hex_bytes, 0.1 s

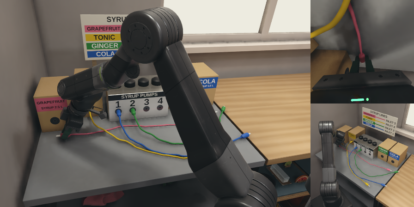R -314 554 693, -49 87 3, 23 17 -96, 17. Camera 575, 2 51 86, 100 -5 0

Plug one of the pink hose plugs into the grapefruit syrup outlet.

7BA7FA79482F80B895FF3
